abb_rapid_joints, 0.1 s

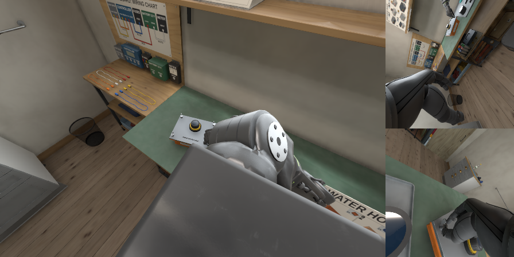R joints -48 12 47 119 75 -66 -85, 201 -424 914, 18 -18 -97, 77 64 2, 4, tips 13 29 104, 13 53 105, 5 38 53, -9 36 47, -18 35 43. L joints 32 78 -35 92 116 -60 -96, 496 401 1091, 42 3 -91, -9 100 0, 56, tips 13 -5 105, 20 -74 106, 5 -74 106, -8 -34 55, -18 -33 50. Torso joints 872. Base. Head -60 53. Camera 88 -63 1533, 30 -52 -80, -87 -50 0
T_ROB_R: MoveAbsJ [-47.6,12.3,47.2,118.7,74.8,-66.1,-84.6], vmax, fine, tool0;
T_ROB_R: g_MoveTo 4.0;
T_ROB_R: Set_thumb [12.6,29.0,103.6];
T_ROB_R: Set_index [12.8,53.4,105.2];
T_ROB_R: Set_middle [5.5,37.7,52.7];
T_ROB_R: Set_ring [-8.8,36.0,47.0];
T_ROB_R: Set_little [-18.3,35.5,42.6];
T_ROB_L: MoveAbsJ [31.6,78.1,-35.3,91.6,116.0,-59.7,-96.2], vmax, fine, tool0;
T_ROB_L: g_MoveTo 56.1;
T_ROB_L: Set_thumb [12.8,-5.1,104.6];
T_ROB_L: Set_index [20.1,-73.7,105.8];
T_ROB_L: Set_middle [5.3,-73.9,105.6];
T_ROB_L: Set_ring [-8.5,-33.7,55.4];
T_ROB_L: Set_little [-18.2,-32.7,50.4];
Set_torso [871.5];
Set_base [0.0,0.0,0.0];
Set_head [-59.9,53.3];

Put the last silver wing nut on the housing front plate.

T_ROB_R: MoveAbsJ [-46.6,20.2,44.8,118.3,76.3,-71.0,-72.0], vmax, fine, tool0;
T_ROB_R: g_MoveTo 9.0;
T_ROB_R: Set_thumb [12.6,22.8,103.6];
T_ROB_R: Set_index [12.8,58.0,105.2];
T_ROB_R: Set_middle [5.5,37.2,54.7];
T_ROB_R: Set_ring [-8.9,35.6,48.4];
T_ROB_R: Set_little [-18.1,35.0,44.1];
T_ROB_L: MoveAbsJ [31.6,78.0,-35.4,91.5,116.0,-59.6,-96.1], vmax, fine, tool0;
T_ROB_L: g_MoveTo 56.4;
T_ROB_L: Set_thumb [12.8,-5.4,104.6];
T_ROB_L: Set_index [20.1,-73.9,105.8];
T_ROB_L: Set_middle [5.4,-74.1,105.6];
T_ROB_L: Set_ring [-8.5,-33.7,55.1];
T_ROB_L: Set_little [-18.1,-32.7,50.4];
Set_base [0.1,0.0,0.0];
